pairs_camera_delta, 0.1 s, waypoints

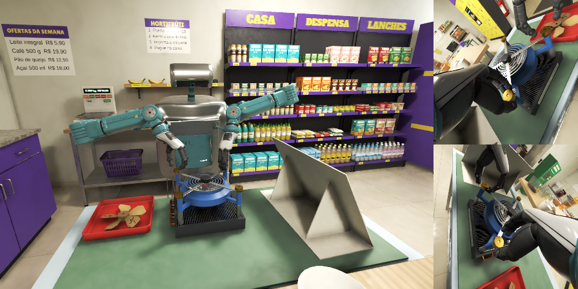R -162 82 881, 0 96 28, 83 15 -53, 42, tips 15 18 124, 24 76 125, 6 75 125. L 34 87 925, 1 96 28, 23 -28 93, 30, tips 15 -24 124, 24 -69 126, 6 -69 125. Base. Camera 1291, -1 -96 -28

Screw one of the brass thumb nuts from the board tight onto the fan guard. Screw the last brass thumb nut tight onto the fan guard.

R: position x=+0 y=-16 z=-4 rotation rx=+0.1 ry=+0.0 rz=+0.0 grip=+1 thumb thumb_x=-1 thumb_y=+0 thumb_z=+0 index index_x=+0 index_y=+0 index_z=+0 middle middle_x=+0 middle_y=+0 middle_z=+0 | L: position x=-1 y=+0 z=+0 rotation rx=+0.0 ry=-4.8 rz=-1.4 grip=+1 thumb thumb_x=+0 thumb_y=+0 thumb_z=+0 middle middle_x=-1 middle_y=+0 middle_z=+0 | base forward=+0 left=+0 turn_left=+0.0
